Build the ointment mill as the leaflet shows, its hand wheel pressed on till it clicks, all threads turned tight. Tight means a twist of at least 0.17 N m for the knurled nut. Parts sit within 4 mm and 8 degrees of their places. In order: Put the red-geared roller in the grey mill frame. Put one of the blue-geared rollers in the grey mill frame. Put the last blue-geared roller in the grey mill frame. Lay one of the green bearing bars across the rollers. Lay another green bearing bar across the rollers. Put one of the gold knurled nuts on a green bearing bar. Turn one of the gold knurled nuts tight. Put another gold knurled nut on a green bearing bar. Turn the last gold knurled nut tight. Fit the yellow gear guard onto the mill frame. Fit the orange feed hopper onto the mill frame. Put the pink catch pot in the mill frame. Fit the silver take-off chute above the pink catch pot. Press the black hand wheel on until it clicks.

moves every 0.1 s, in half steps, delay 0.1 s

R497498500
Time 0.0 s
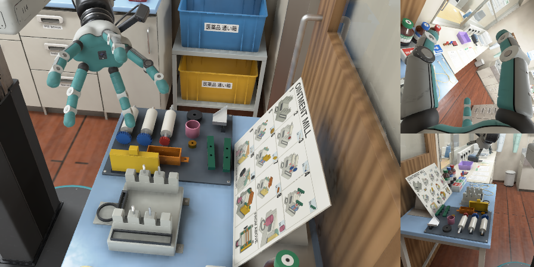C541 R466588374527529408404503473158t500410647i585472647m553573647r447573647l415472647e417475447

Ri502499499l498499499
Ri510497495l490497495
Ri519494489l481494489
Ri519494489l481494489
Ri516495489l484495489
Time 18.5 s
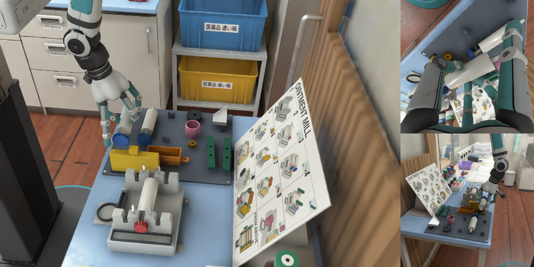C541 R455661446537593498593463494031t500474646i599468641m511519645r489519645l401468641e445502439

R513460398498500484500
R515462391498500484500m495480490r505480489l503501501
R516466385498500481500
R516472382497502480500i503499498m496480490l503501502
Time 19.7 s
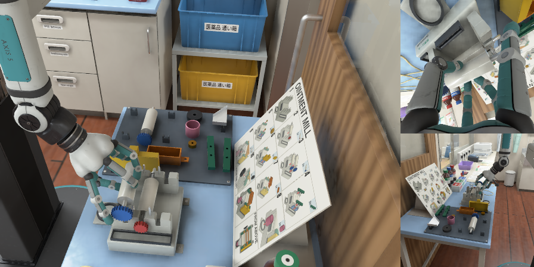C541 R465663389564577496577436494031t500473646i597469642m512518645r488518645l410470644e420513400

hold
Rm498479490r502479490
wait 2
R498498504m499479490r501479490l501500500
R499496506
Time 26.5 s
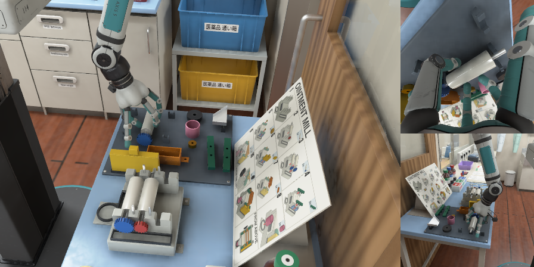C541 R466686474541591497591459494050t500467647i613463629m520527646r481526647l387463629e463529478

hold
hold
Rt500503500m499499500r501499500
Rt500506500m497496500r503496500
hold
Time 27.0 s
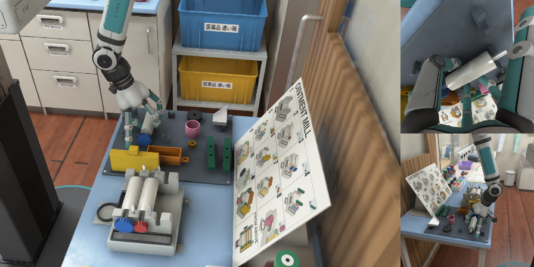C541 R465686474541591497591459494047t500469647i613463629m519526646r482525647l387463629e463530478

Rt500506500r503496500
Rt500506500m497496500r503496500
Rt500501499r503496500
Rm499499500r500499500
Rt500513494i498500502m495493496r505492495l501501501
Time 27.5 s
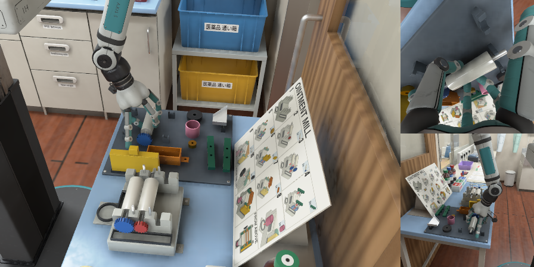C541 R465686474541591497591459494038t500473648i613463629m516522647r484522648l387463629e463529478

Rt500524488i496501504m490486491r510485490l504502504
R498494497t500530483i493502507m486481487r514480486l507502506
R499472496i493503506m488481488r513480487l506502505
R500448490501502502500i493503506l506502505
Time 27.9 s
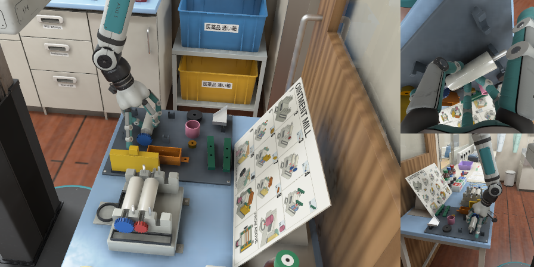C541 R465685473541591497591459494034t500475646i609464633m513521645r487521646l392465633e462527478

R506428468503508508500i494502505m491481489r511479488l506502505
R512416440504512515500l506502505
R518420418504512522500i498500501r510479488l506502504
R521430409502510526500
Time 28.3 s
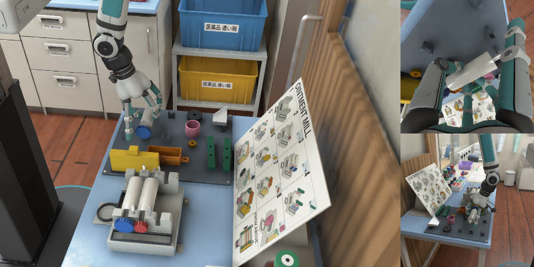C541 R467670465534594497593466487033t500475646i601467639m513521645r487521646l398467639e454507464

R523440405502508529500
R523448405502506529500i497501502m492480489r509479488l503501502
R525456403503504528500i496502503l505502503
R524462406506500528500
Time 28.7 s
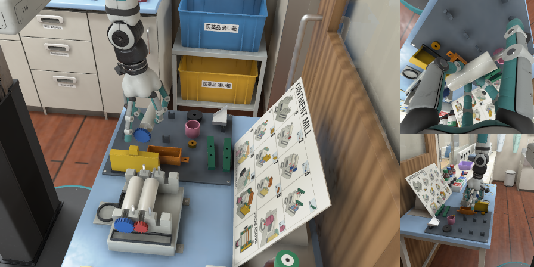C541 R472659445513599497597486482033t500475646i599468640m513521645r487521646l402468641e444496450

R523466405507498530500
R522470403507496530500i500500499m492480489r508478488
R523474405506494531500i501499499l502500501
R523478407505494534500
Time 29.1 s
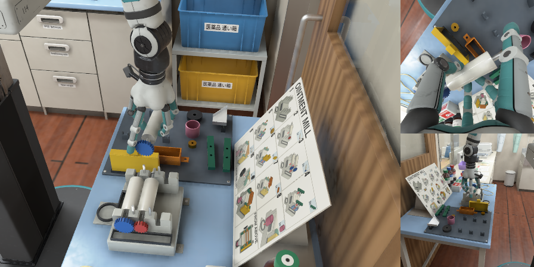C541 R477652425492600503598509484033t500475646i596469642m513521645r487521646l406470643e442498439

R522484410504492535500i497501502m493480489
R522490413503492533500i497501502
R521498419503492533500
R519504425501492532500m493479489r507477488
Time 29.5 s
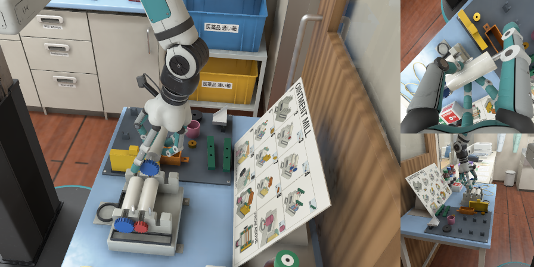C541 R481649406467594505594533490033t500475646i595469643m513521645r487521646l408470644e447511430

R516512432501494527500
R514520439501496524500
R511534449499498521500
R510546460498498517500
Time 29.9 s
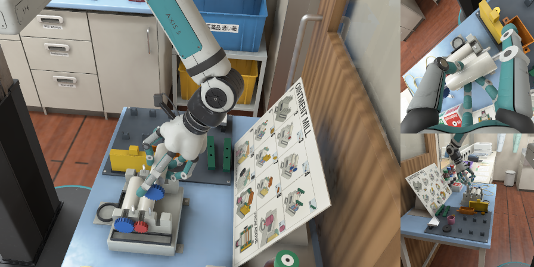C541 R484653392448585505585552494033t500475646i594469643m513521645r487521646l408470644e453532425

R506550478500498510500m495479489r506477488
R502544493
R498526501
hold
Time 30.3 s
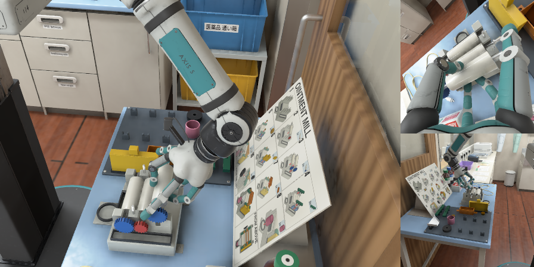C541 R485663387443582505582558495033t500475646i594469643m514521645r487521646l408470644e454546423

hold
hold
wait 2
Ri501500499m496479490r505477488
R500496503
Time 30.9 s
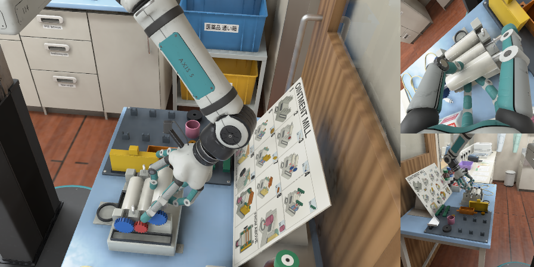C541 R485664387443582504582557495033t500475646i594469643m514521645r487521646l408470644e454545423

hold
Ri498501501r504477488
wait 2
R496504501496500501500i497501501m497479490
R494510502
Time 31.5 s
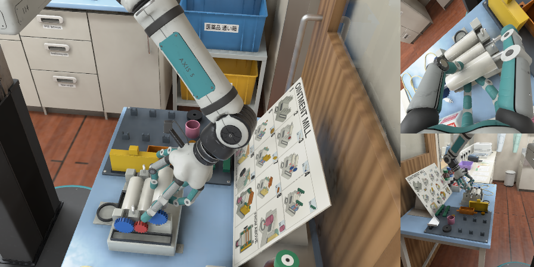C541 R486664388443582504582557495033t500475646i593470644m514520645r486520646l408470644e454546424

R495518504
R498524501498500501500i498500501r503477489
R498526501
R498522501
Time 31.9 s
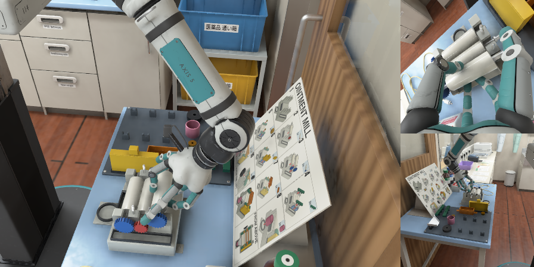C541 R485669388442582503581558493033t500475646i590471645m514520645r486520646l408470644e455551424

R498518501499500498500
R498516501
R498512501t500528483m498479491
R498506501
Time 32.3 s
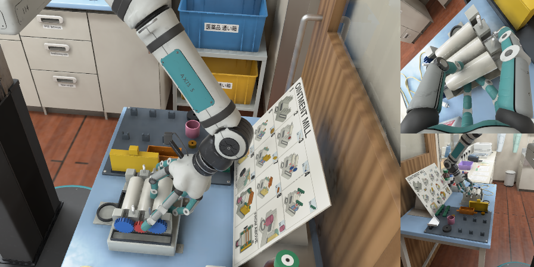C541 R485673388443582502582557493033t500475646i589471645m514520645r486520646l408470644e455554424

R497504502
hold
hold
R498496501
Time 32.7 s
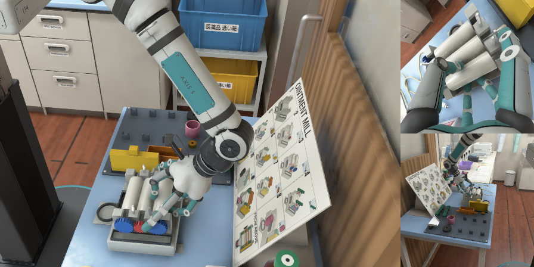C541 R485674388442582502581558493033t500475646i589471645m514520645r486520646l408470644e455555424

Rm499479490r502476489
hold
hold
R498502501t500518491m496489495r505488494
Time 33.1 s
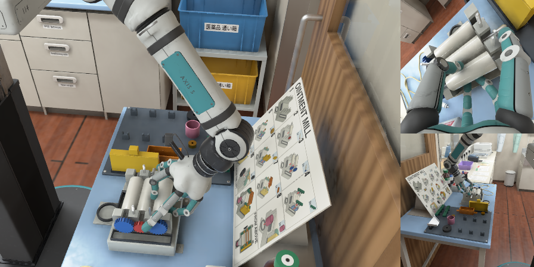C541 R485674388442582502581558493033t500475647i589471645m514520645r486520646l408470644e455555424

R496506501t500503498m500498499r500497499
Rt500499500m500501500r500501500
R498502501m501500500r499500500
R508484501m501500500r499500500
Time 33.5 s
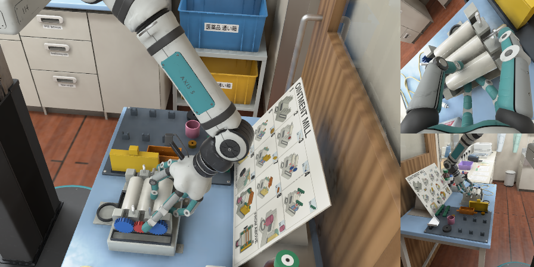C541 R485674388442582502581558493037t500474646i589471645m514522646r486522646l408470644e455555424

R518468501t500499500
R517470499t500497500m502502500r498502500
Rt500496500i512496493m502502500r497502500l490497494
Ri517495489r497503500l485495490
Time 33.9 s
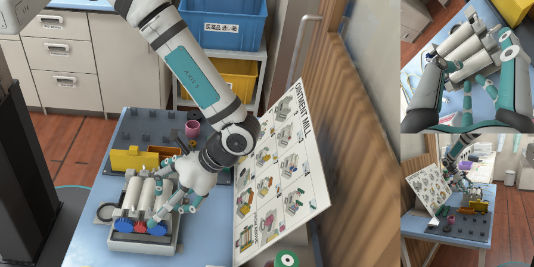C541 R489669388443582502582557493039t500472646i589471645m516523646r485523646l408470644e455554425

Rt500498500i518494488m502502501l485495489
Ri514496490l488496491
Ri509497493l493498493
Rl495499495
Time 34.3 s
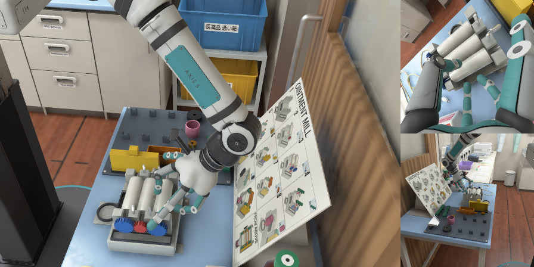C541 R489670388443582502582557493045t500469646i609465633m517525646r482525646l392464633e455554425

Ri503499498l497499497
hold
R502492509500500497500t500503500m498497500r501498500
R513482523500500493500t500505500m497496500r502497500
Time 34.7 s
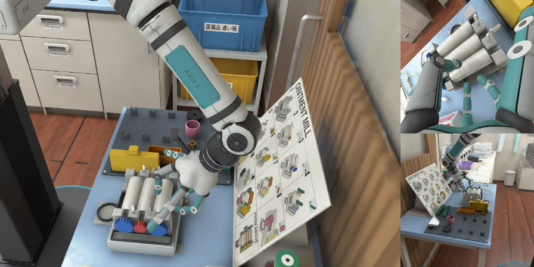C541 R489670388443582502582557493045t500469646i613463629m518525647r482525646l388463629e455554425

R528478544499500486500m497496500
R542484569499500478500t500505500m497496500r502497500
R553490586501500474500m498497500r502497500
R557498592501500472500r502497500
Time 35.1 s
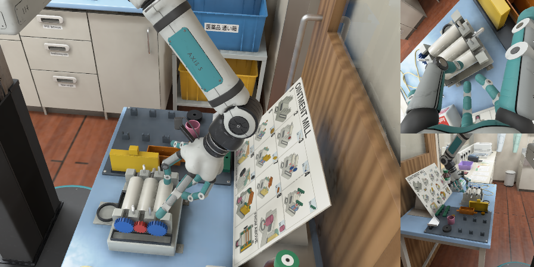C541 R496667399453588502588547493035t500475647i611464631m514520647r484522646l387463629e458541431

R559504594500500470500t500504498m498496498r502497499l501500501
R560506595499500468500t500501500m500499500r500500501l499500500
R560510595499500468500t500501500m500499500r500499500
R559514594500500470500t500504498i500500499m497497498r502497498l502501502
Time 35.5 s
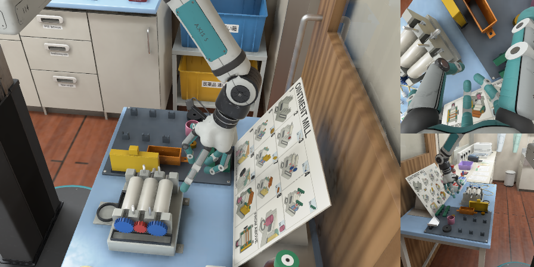C541 R510668419473596501596527493030t500478646i611464631m513518646r486520646l387463629e460533442

R558518589500500470500t500499500i502499498m500501500r501499500l501500500
R553522583499500473500
R545524569500500477500t500497502
R530528550499500483500i502500498m501501501l499500499
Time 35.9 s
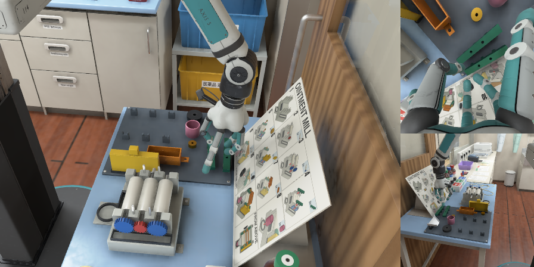C541 R523673438493600500600507493029t500478646i612463630m513518646r486519646l388463629e462532451

R516524528502500489500l500500501
hold
R500500500i502499498l500500501
hold
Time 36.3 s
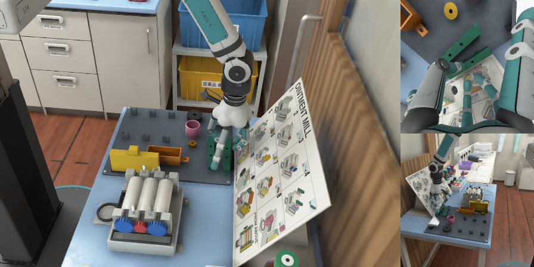C541 R526677443500600500600500493030t500477647i611464631m513519647r486519647l387463629e463534453

hold
Ri501500499l499500499
hold
R496498498
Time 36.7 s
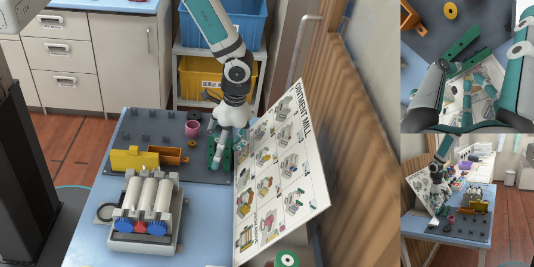C541 R527677443500600500600500493030t500477647i613463629m513519647r486519647l389464630e463534453

hold
R498498497i502499498
hold
hold
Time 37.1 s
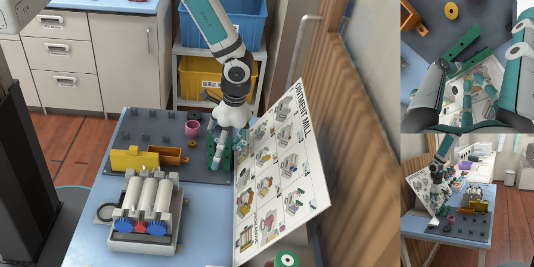C541 R526677443500600500600500493030t500477647i612464630m513519647r486519647l389464631e463534453

R497520500499500498500i501500499
R498540501
R498548501
R500540500
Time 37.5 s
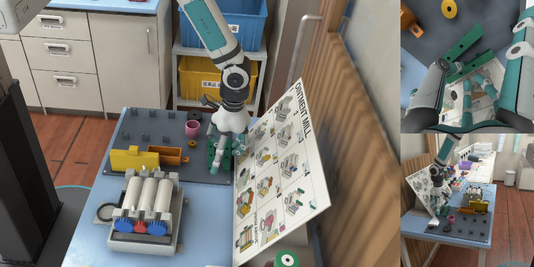C541 R526684443500600500600500493030t500477647i612464630m513519647r486519647l389464631e464540453

R499524498i502499498
hold
hold
Ri501500499
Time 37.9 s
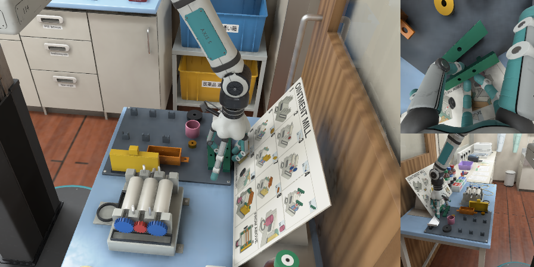C541 R527687443500600500600500493030t500477647i613463629m513519647r486519647l389464631e465543453

R497498500t500502500m499498500r501499500
Rt500505500m497496500r503496500
Rt500505500m497496500
Rt500505500m497496500r503496500
Rt500506500m497495500r503496500
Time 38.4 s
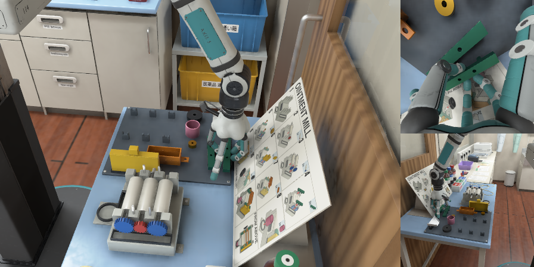C541 R526687443500600500600500493023t500481647i613464629m511516647r488516647l389464631e465543453

Rt500501500m500499500r503495500
Rt500503498i499500501m498497498r501497498l499500499
Rt500507495i496501504m497495496r503495496l501500501
Rt500509495i494502505m496494496l505502504
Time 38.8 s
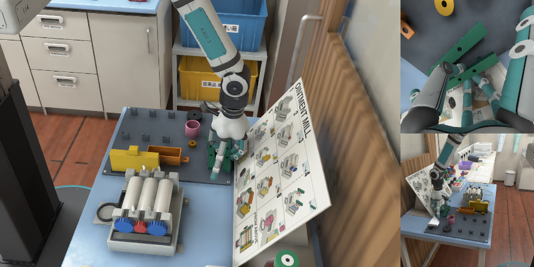C541 R526687443500600500600500493020t500482647i613464629m510515647r490515647l389464631e465543453

Ri494502506r503495497l507502506
R498492497i494502505l507502506
R495472494500502500500i494502505l506502505
R490450487500508500500i494502505r502495498l505502504
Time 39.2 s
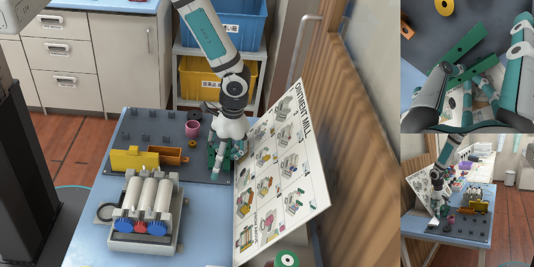C541 R526686443500600500600500493019t500483647i606466635m509515646r490515646l396466637e464541453

R474428469500522500500i494502504m498494498
R454418447500536500500
R442420426500548500500
R433428415501554502500i496501503
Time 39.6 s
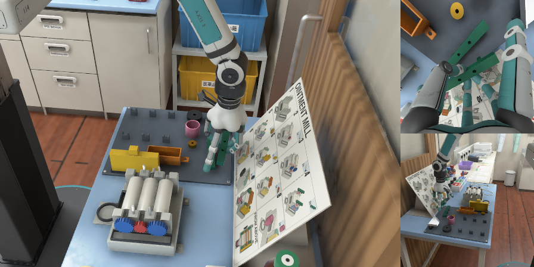C541 R521674437501600500598499478019t500483647i599468640m510515647r490515647l399468640e461529449

R428436409501558502500i494502503l501500500
R427442407500560500500i495501503m498493497
R426448406498562501500i499500500
R425454404498562501500i498500501r501494498l504501502
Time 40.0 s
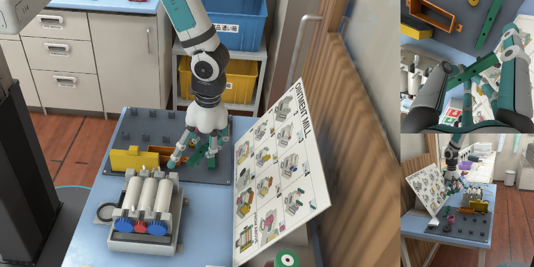C541 R505658415501600500576499435019t500483647i594470643m510514647r490515647l401468640e449510436

R422460404501564502500l506502503
R422466404501564502500
R422474401500566500500i498501501r501494497l505502503
R422484401498566501500l505502503
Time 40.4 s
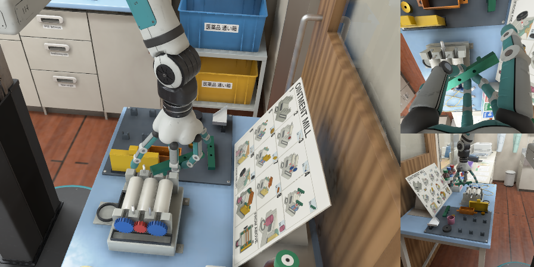C541 R489651394500600500537500407019t500483647i593470644m510514647r490514647l406470643e438504425

R425504408498560501500
R437524420498552501500
R460540450500534500500
R483546481500514500500
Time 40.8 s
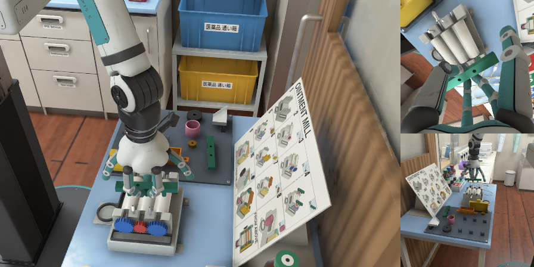C541 R476652377500600500499500400018t500482647i591470644m510514647r490514646l410471645e433505416

R494530499
hold
hold
hold
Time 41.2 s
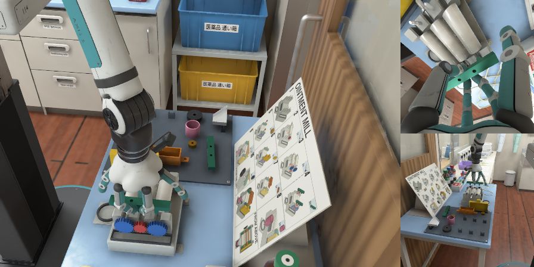C541 R473659374500600500493500400018t500482647i591470644m510514647r490514646l410471645e434510413

Ri499500500m499493497
R501496502
R501496504
Ri498501500
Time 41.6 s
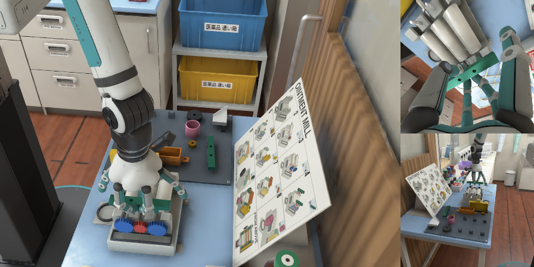C541 R474659374500600500493500400018t500482647i590470645m510514647r490514646l410471645e434510413

hold
hold
R498502501498500497500
R497508500498500494500
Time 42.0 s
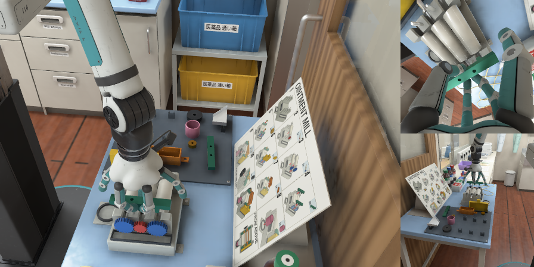C541 R474659374501600500493500400018t500482647i588471645m510514647r490514646l410471645e434510413

R497512500
R498514501
R498514501
R497516502
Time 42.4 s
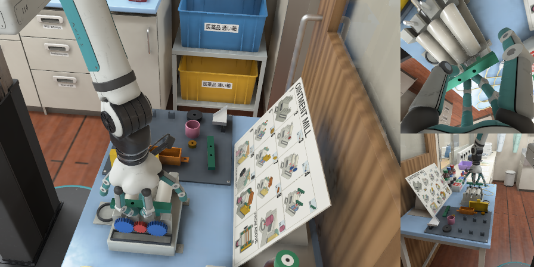C541 R474662374502600499493500400018t500482647i588471645m510514647r490514646l410471645e434512412

R497512500
R497506500
R498502501
R499502506m499493496r500495498
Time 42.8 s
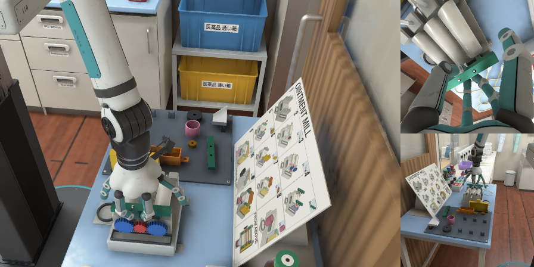C541 R474664374503600499493500400018t500482647i588471645m510514647r490514646l410471645e435514411

R500500503
R497500500
R497500500
R498500504
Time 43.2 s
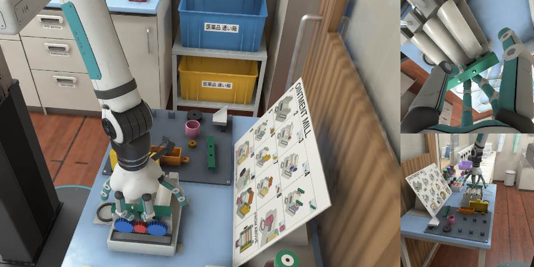C541 R474665374503600499493500400018t500482647i588471645m510514646r490514646l410471645e435515411

R500502503
R498506501
R498508501m500493498
R498508501
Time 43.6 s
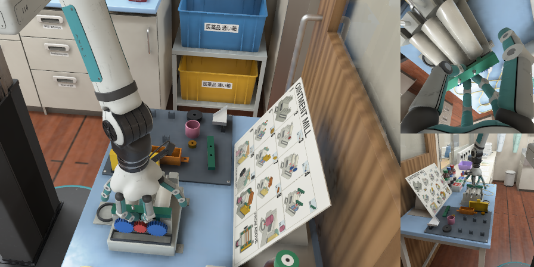C541 R474667374503600499493500400018t500482647i588471645m510514646r490514646l410471645e435516411

R498504501
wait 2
Rt500504498m500496498r500497499
Rt500499500m499500500r500499500
Rm500501500r500501500
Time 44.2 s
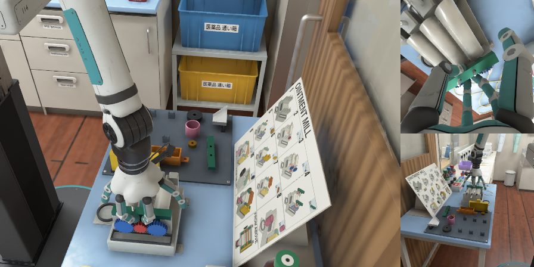C541 R474668374503600499493500400019t500482647i588471645m510514647r490514646l410471645e436516410

R498494501m501501500r499501500
R498474504t500499500
R502448509499496498500i502499499m502501500r499501500l498499499
R513430530499480498500t500496500i506498497m503504500r497503500l495498497
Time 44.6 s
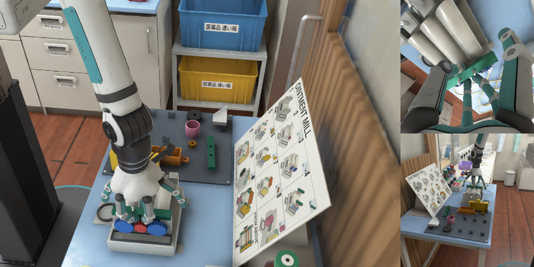C541 R474664375503600499493500400022t500480647i588471645m511515647r489515647l410471645e434512412

R528428554500462497500i514495492l487496492
R545446579500446497500i514495492m502503500l484495489
R556468593502434496500t500499499i516495490l485495490
R559490601504430495500i509497494l489496492
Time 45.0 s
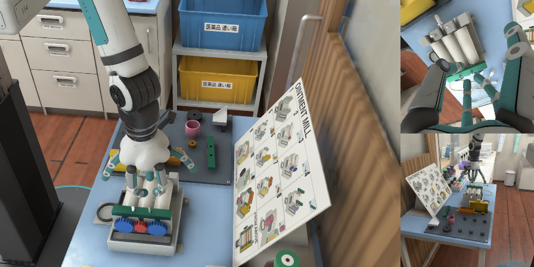C541 R480652385505600500518499402029t500477647i599468639m513518647r487518647l401468640e435503420

R559504601504430495500i508498494l492497494
R559514601504430495500i505498495
R559520598505430496500
R558528596505430496500l498499498
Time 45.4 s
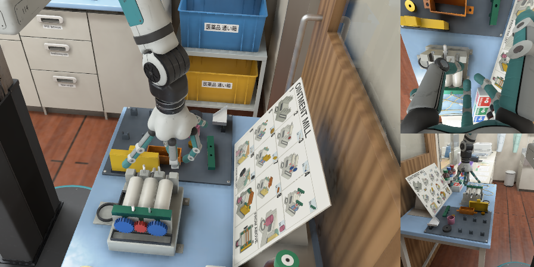C541 R495653409507600506570499429030t500477646i611464631m513519647r486518647l389464631e444505433

R557536595505432496500i502500499
R556544593506434498500
R552550588506438498500
R548558579506446498500
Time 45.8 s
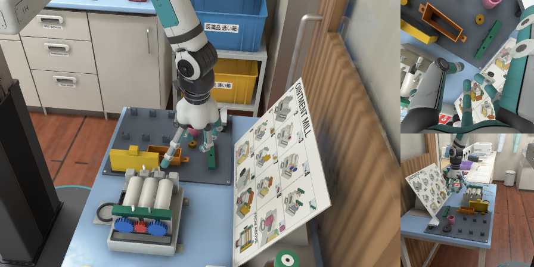C541 R507662430503599512596500471030t500477646i614463629m513519647r486518647l388463630e454515442

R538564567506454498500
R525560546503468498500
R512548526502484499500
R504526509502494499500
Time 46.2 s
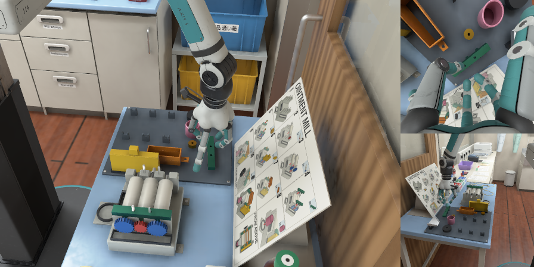C541 R514675443500599515600500501030t500477646i613464629m513519647r486518647l387463629e460528447

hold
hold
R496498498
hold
